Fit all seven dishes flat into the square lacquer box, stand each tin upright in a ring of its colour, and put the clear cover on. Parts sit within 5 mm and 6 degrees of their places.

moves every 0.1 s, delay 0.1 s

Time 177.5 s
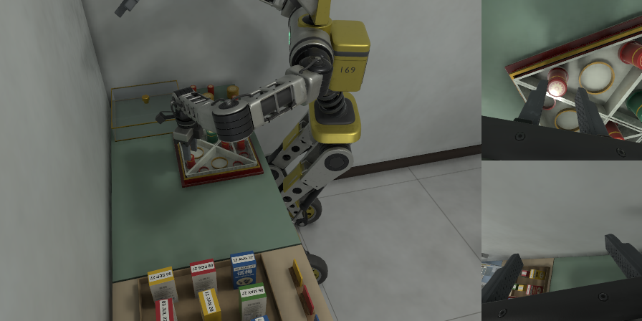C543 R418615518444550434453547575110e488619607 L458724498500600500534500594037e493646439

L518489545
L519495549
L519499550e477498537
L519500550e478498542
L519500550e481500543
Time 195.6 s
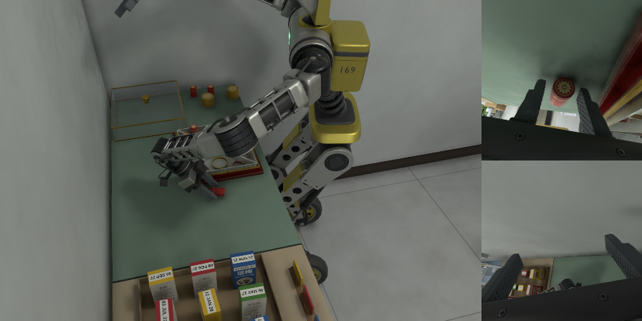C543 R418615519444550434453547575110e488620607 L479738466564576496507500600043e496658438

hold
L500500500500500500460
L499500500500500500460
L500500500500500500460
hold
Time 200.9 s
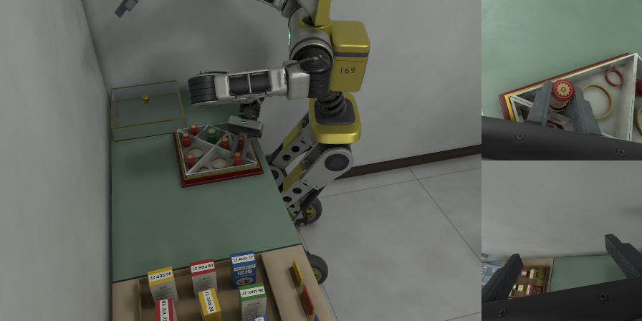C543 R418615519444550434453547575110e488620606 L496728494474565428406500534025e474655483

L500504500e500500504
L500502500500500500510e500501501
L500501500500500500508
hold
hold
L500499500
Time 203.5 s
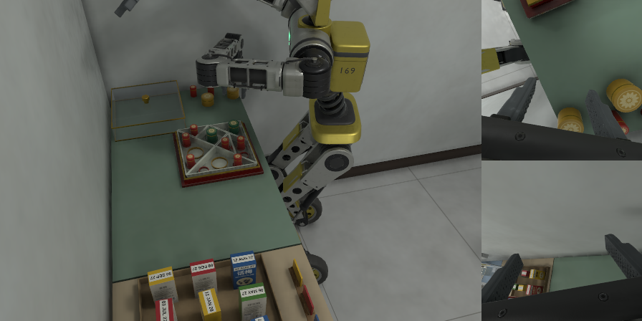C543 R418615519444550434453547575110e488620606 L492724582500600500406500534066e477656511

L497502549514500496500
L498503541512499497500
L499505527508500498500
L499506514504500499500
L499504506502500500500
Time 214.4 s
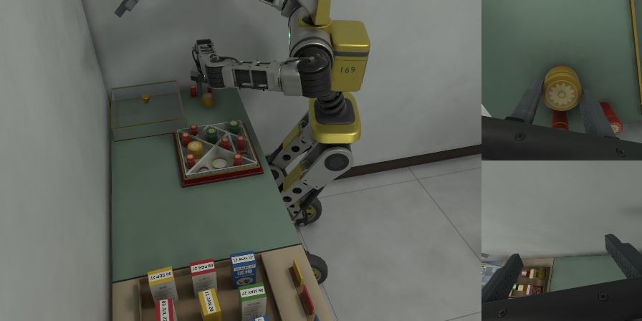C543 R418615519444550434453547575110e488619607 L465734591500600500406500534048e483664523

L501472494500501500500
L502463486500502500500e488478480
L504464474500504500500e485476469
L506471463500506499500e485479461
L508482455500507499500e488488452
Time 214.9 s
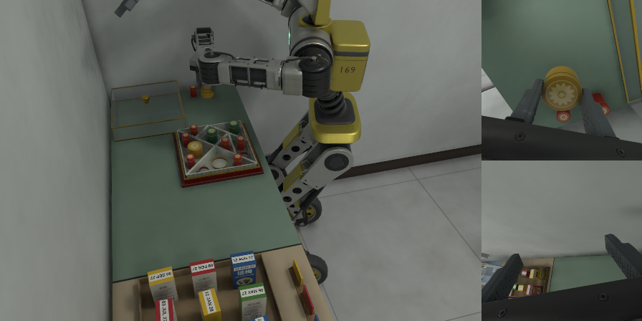C543 R418615519444550434453547575110e488620607 L466719585499600501407499538048e478655514

L509491451499508499500e491493450
L509497449499508500500
L508499448499508500500
L508499448500508499500
L509501448499509499500
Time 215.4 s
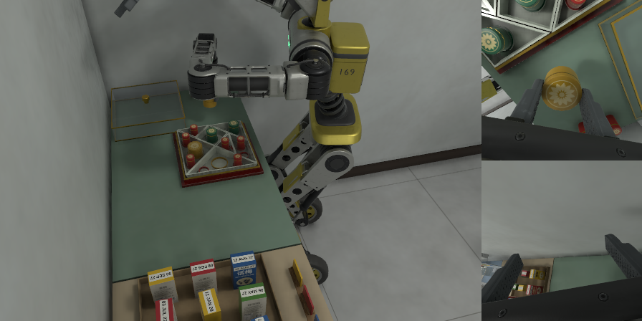C543 R418615519444550434453547575110e489620606 L471714555499600501415499552048e474651480

L509502448499509499500e511495452
L509501448499508500500
L509501448500508500500
L509501448500509499500
L508502449499509499500
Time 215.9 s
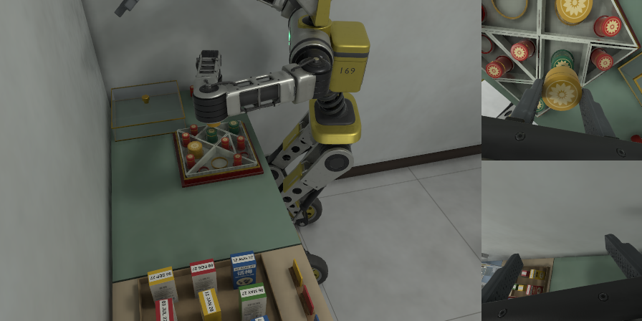C543 R418615519444550434453547575110e488620606 L475714530499600501423499564048e481650458

L508503449499508500500
L508508451499507500500
L508515456500507500500
L505522469500505500500e525506479
L503526482499503500500e512504490
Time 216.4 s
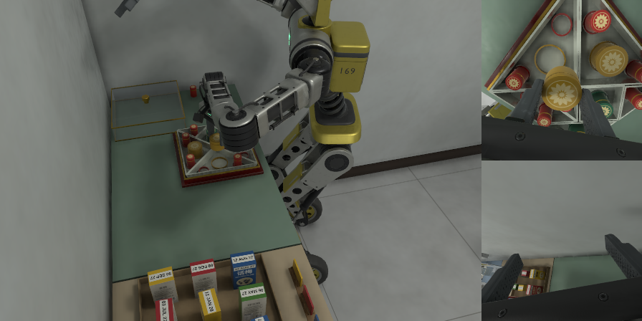C543 R418615519444550434453547575110e488620606 L480718502499600501434499575048e500651434

L501521492e503505498
L500514498
L500507500
hold
hold
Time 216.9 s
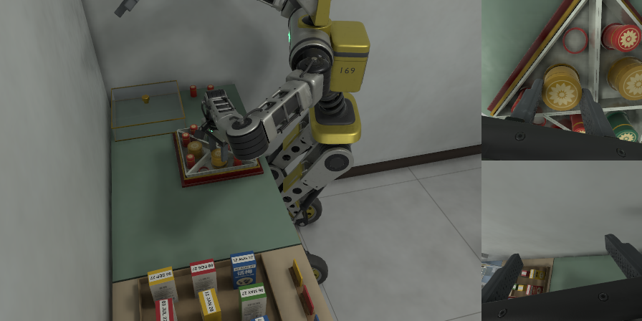C543 R418615519444550434453547575110e488620606 L480728498499600500436500577048e502654431

hold
L501500501500500499500
L501502501
L500504500
L500506500
L500506500
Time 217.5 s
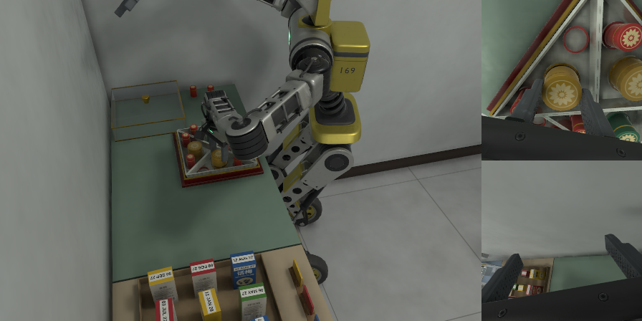C543 R418615519444550434453547575110e488620606 L480729498500600500436500577048e502654432

L500504500
L500502500500500500513
hold
hold
hold
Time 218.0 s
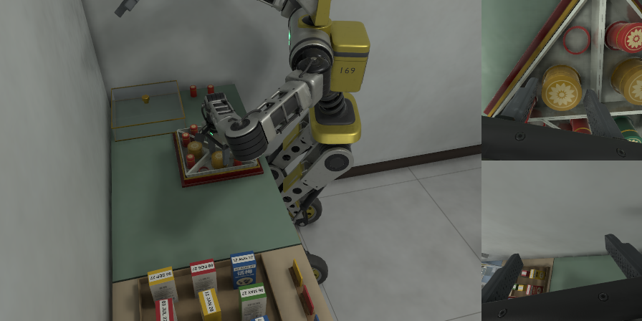C543 R418615519444550434453547575110e488620606 L481731498500600500436500577061e502655432

L500499500
L500493503
L499486508501499500500
L498482522502497498500
L496483537503495496482
L494488548504493496500
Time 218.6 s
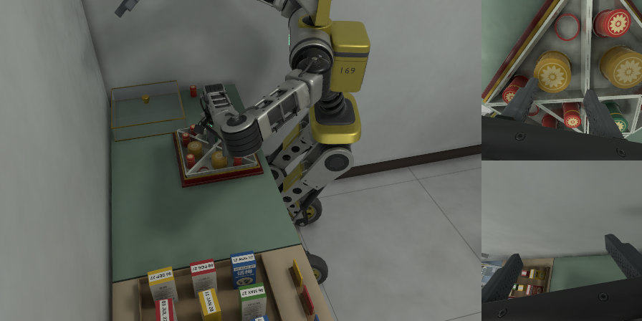C543 R419615518444550434453546575110e488620606 L480724505502600502433500575061e499654434

L494493553504492496500
L494497555505492496500e470502542
L493499556505492496500
L493500556505492496500
L494500556506492496500
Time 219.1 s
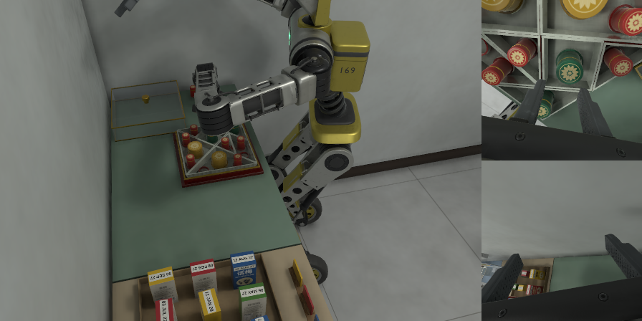C543 R418615519444550434453547575110e488620606 L476722535509599511423500564043e482655456

L493500556506492496500
L493500556506493496500
L493499556506493497500e492506543
L492499556506492497500e495505542
L492499555506492498500e498506542
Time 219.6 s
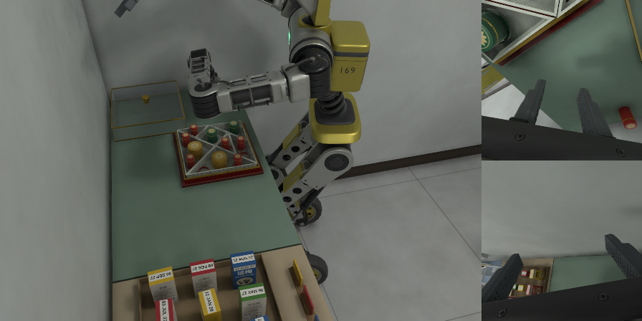C543 R418615519444550434453547575110e488620606 L473721566515596523415501552043e475660480

L492500555507492498500e501508542
L492500556507492498500
L492500555506492498500
L492503549506493498500
L493507540505494499500
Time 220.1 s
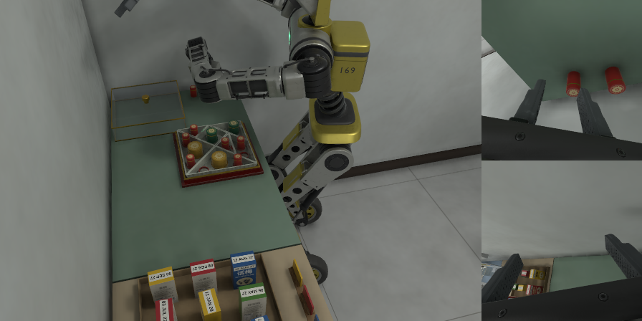C543 R418615519444550434453547575110e488620606 L469721597516592535408501539043e477665505

L495510524503496500500
L497510511502498501500
L498507503
hold
hold
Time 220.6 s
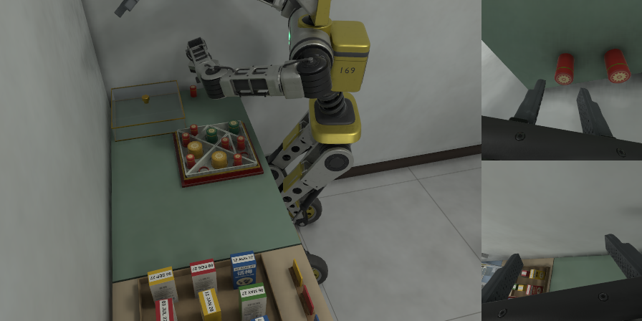C543 R418615519444550434453547575110e488620606 L468725606515590540406500534043e481668515

hold
L499509500
L499517500
L499518500
L499514500
L500509500e501501502
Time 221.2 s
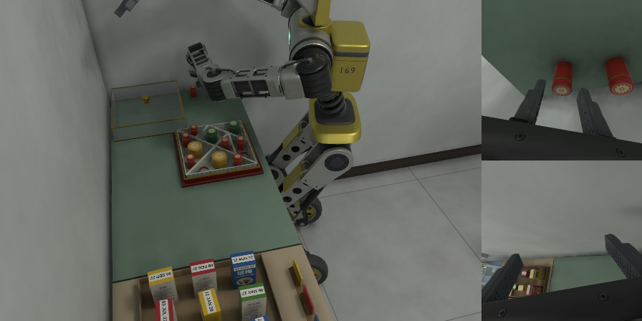C543 R418615519444550434453547575110e488620606 L468731606515590540406500534043e482671516

L500505500
hold
hold
L500499500499500500460
L500499500499500500460
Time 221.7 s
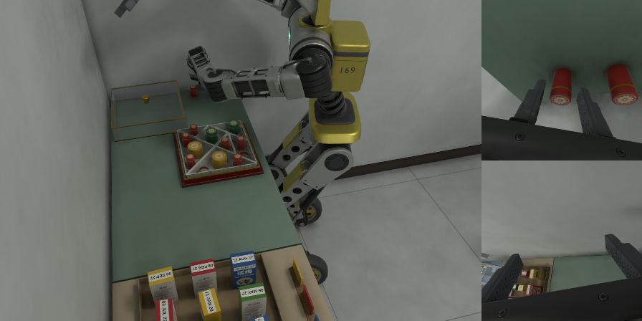C543 R418615519444550434453547575110e488620606 L468734606515590540406500534043e483672517

L500500500500500500462
hold
hold
hold
L500494499
L500485498
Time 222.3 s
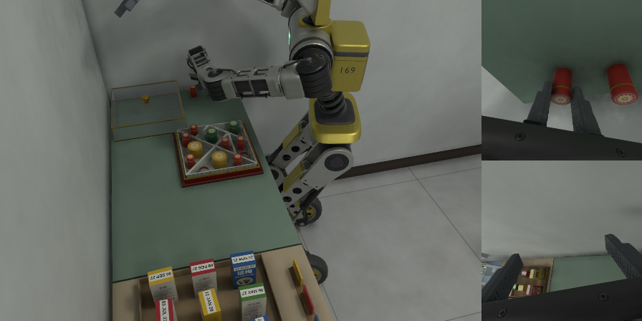C543 R418615519444550434453547575110e488620607 L468733606515591540406500534025e483672517

L502472495
L505464488500501500500
L508464476500502500500
L512470466500503499500e487483462
L514481458500504499500
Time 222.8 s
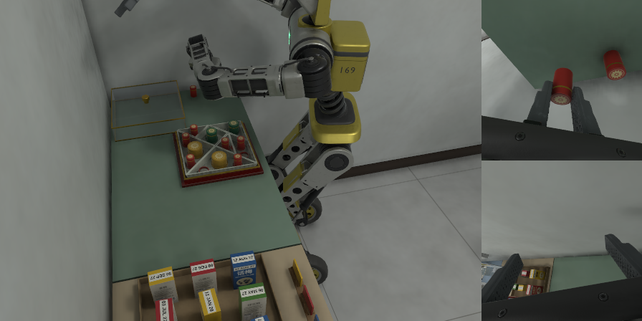C543 R418615519444550434453547575110e488620607 L470719600514591540406499535025e478665508

L516491453500504500500
L517496452500504499500
L517499451499504499500
L517501451499504499500
L517501451500504499500e509497454
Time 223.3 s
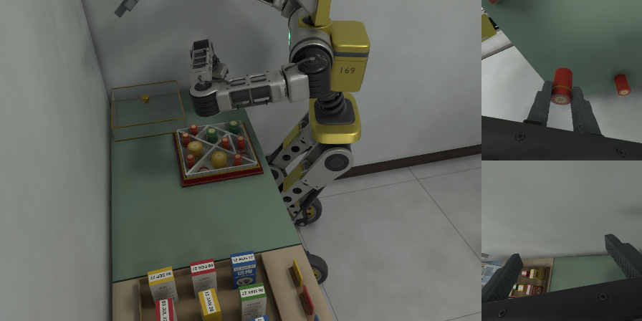C543 R418615519444550434453547575110e488620606 L478713575517591539409500541025e475662482

L517501451500504500500
L518501451500504500500
L518502451499504499500
L517501451499504499500
L517501451500505499500
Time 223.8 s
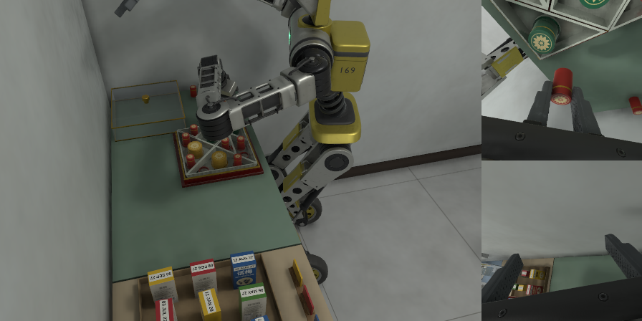C543 R418615519444550434453547575110e488620607 L487713548519591537412499547025e483661456

L517501451500504499500
L517502451499504500500
L517504451499504500500
L516509453500504499500
L515515458500504499500
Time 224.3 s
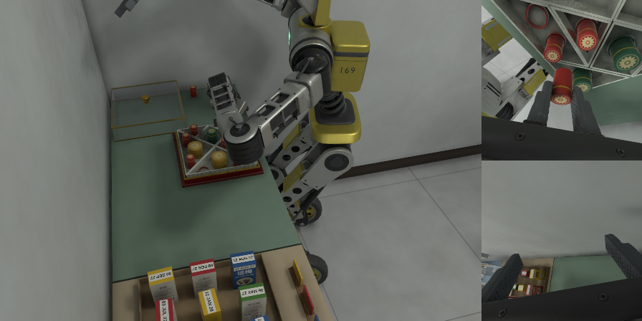C543 R418615519444550434453547575110e488620607 L497714518522591536416500554025e508658428

L510522470
L506525483e514499493
L502521492e505502498
L500514498e500504501
L500507500
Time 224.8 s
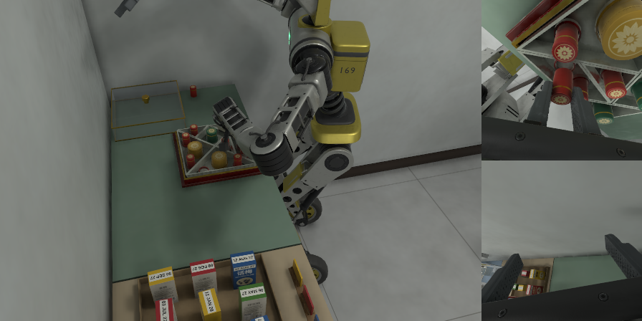C543 R418615519444550434453547575110e488620606 L501724507524591535418500557025e517658423

hold
hold
L499500498497501503500
L498500497494501505500
L498502498
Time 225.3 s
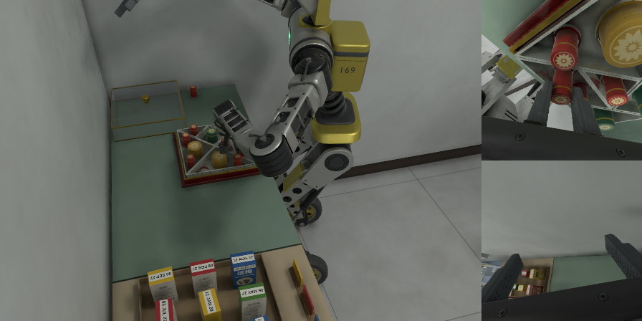C543 R418615519444550434453547575110e488620606 L501726506523592533418500557025e516659423

L499504499498500501500
L500506500
L501506500
L500505500
hold
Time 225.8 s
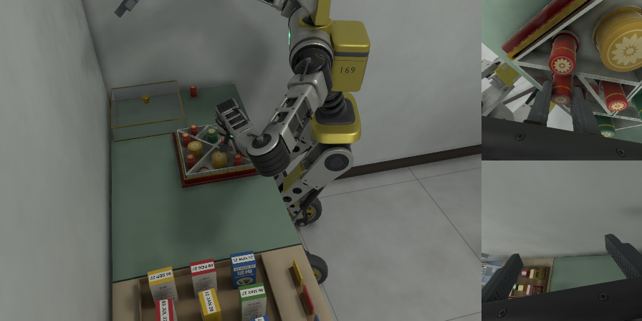C543 R418615519444550434453547575110e488620607 L501728506520594529418500557025e515660424

hold
L500501499
L501498500501500500500
L502497502503500498500
L502498503505500496500
L501500502504500497500
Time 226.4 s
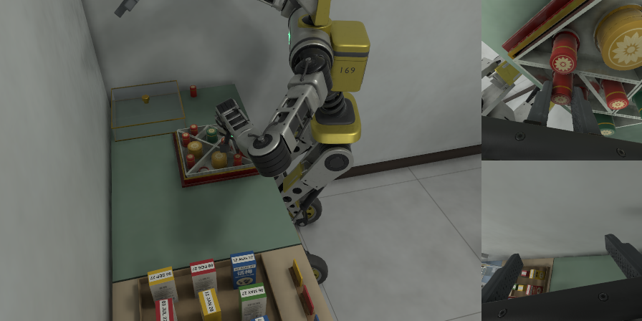C543 R418615519444550434453547575110e488620607 L501727506521593531418500557025e515660424

L500502501
L500505501
L500507500
L500505500
L500502500
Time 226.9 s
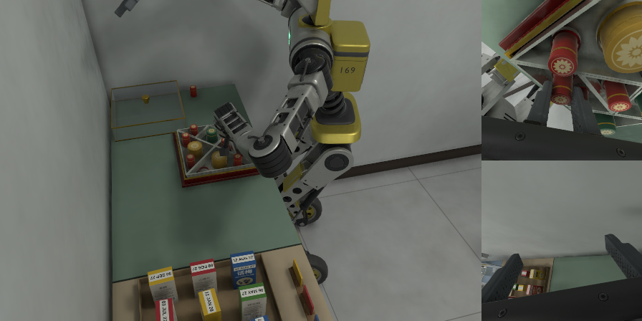C543 R418615519444550434453547575110e488620606 L501729507524591534418500557025e516660424

hold
hold
L500501500500500500512
hold
hold
hold
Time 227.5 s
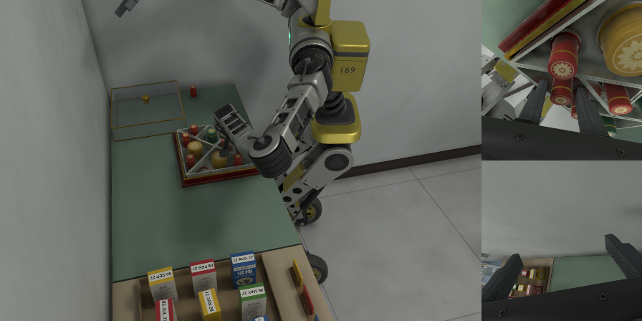C543 R418615519444550434453547575110e488620606 L501730507524591534418500557037e516661424

L499496501
L499489502
L496481508500498500500
L491474518500496500500
L484475531500493500506
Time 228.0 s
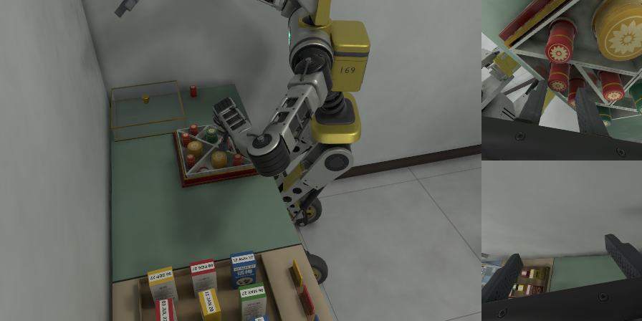C543 R418615519444550434453547575110e488620606 L500724509523591535417500555037e515660424

L479483541500491500500e461501525
L476491546500490500500e457502533
L475496548500489500500
L475499549501488500500
L474500548501489500500
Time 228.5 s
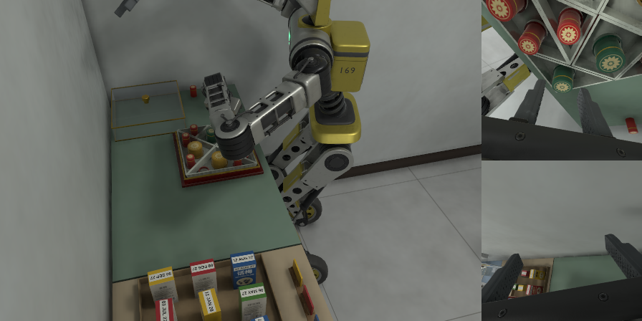C543 R418615519444550434453547575110e488620606 L488717533517591538408500540043e495661439

L474500548500489500500
L474500548500489501500
L474500548501489501500e479500545
L474500548501488501500
L474500548500488501500
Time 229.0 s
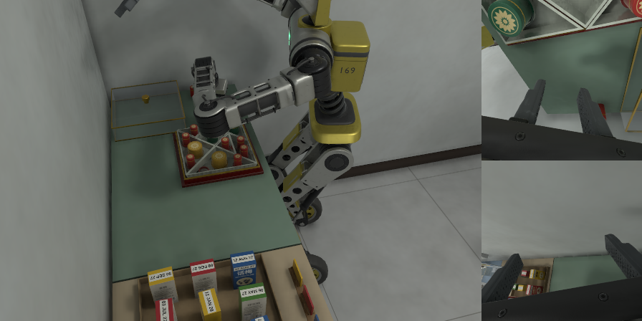C543 R418615519444550434453547575110e488620606 L473717563507591541401500517043e478663469

L474500547500489500500
L474501547501489500500
L474501547501489501500
L474502547500489501500
L474505547500489501500
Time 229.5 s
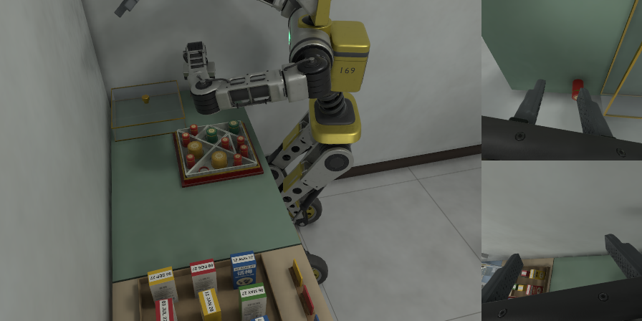C543 R418615519444550434453547575110e488620606 L460717587500591542400501498043e475664490

L476511542500490501500
L480517533500491501500
L486519522501494501500
L492516510e506504515
L497511502500499501500
